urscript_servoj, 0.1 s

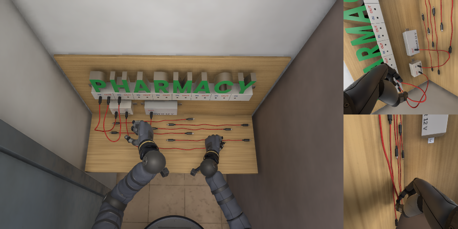R joints 11 10 -28 96 -30 -65 -3, 565 -204 36, 28 -65 -70, 92 39 1, 2, tips 14 34 124, 16 56 126, 7 45 63, -10 43 56, -22 42 51. L joints 35 4 -34 123 -28 -114 -38, 520 180 310, 28 79 -55, -89 43 17, 16, tips 15 -25 124, 15 -68 125, 6 -44 74, -10 -40 66, -21 -40 59. Torso joints 802. Base. Camera 190 21 1287, 39 1 -92, 2 -100 0
servoj([0.1841, 0.1824, -0.4934, 1.6832, -0.5237, -1.1320, -0.0547]) # right
rq_move(250) # right
set_thumb([0.014, 0.034, 0.124]) # right
set_index([0.016, 0.056, 0.126]) # right
set_middle([0.007, 0.045, 0.063]) # right
set_ring([-0.010, 0.043, 0.056]) # right
set_little([-0.022, 0.042, 0.051]) # right
servoj([0.6141, 0.0712, -0.5860, 2.1428, -0.4891, -1.9946, -0.6567]) # left
rq_move(212) # left
set_thumb([0.015, -0.025, 0.124]) # left
set_index([0.015, -0.068, 0.125]) # left
set_middle([0.006, -0.044, 0.074]) # left
set_ring([-0.010, -0.040, 0.066]) # left
set_little([-0.021, -0.040, 0.059]) # left
set_torso([0.802])
set_base([0.000, 0.000, 0.0000])

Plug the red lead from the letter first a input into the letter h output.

servoj([0.1772, 0.2554, -0.4772, 1.7174, -0.4284, -1.1086, -0.0763]) # right
rq_move(255) # right
set_thumb([0.015, 0.043, 0.122]) # right
set_index([0.017, 0.048, 0.123]) # right
set_little([-0.021, 0.042, 0.051]) # right
servoj([0.5819, 0.0279, -0.6708, 2.1123, -0.5815, -1.9957, -0.5752]) # left
rq_move(211) # left
set_index([0.015, -0.069, 0.125]) # left
set_middle([0.006, -0.044, 0.075]) # left
set_torso([0.803])
set_base([0.000, 0.000, -0.0001])
